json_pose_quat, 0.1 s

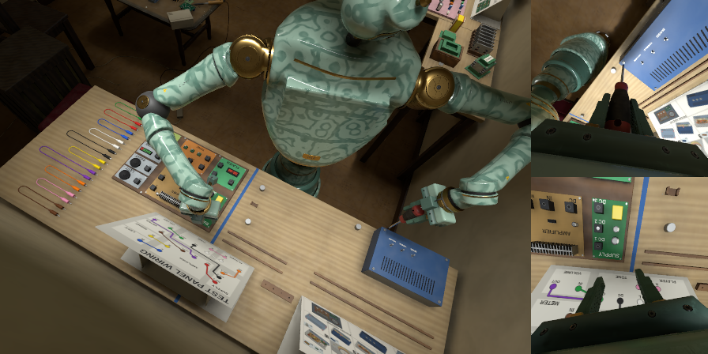R 391 -318 131, 0 0 -100, 1 100 0, 54. L 306 319 247, 4 -30 -95, 99 13 0, 33. Base. Camera 660 -163 1034, -45 2 -89, -14 98 10
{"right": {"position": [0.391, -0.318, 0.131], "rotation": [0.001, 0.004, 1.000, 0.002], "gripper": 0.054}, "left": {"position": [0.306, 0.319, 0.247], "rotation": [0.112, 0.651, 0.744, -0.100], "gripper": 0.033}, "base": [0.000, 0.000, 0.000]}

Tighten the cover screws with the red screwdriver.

{"left": {"position": [0.306, 0.319, 0.241], "gripper": 0.023}}
